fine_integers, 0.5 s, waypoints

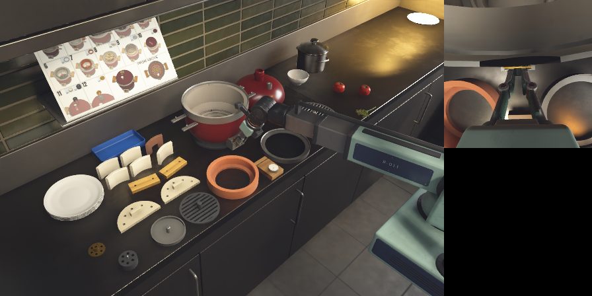R 778 116 62, 45 0 -89, 0 -100 -1, 13. Base. Camera -44 955 1028, 56 -50 -65, -67 -75 0
77802,11645,6222,-30505,58,-7320,1260,0,0,0

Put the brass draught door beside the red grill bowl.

77636,11647,6367,-30510,60,-7306,2377,-13,0,0
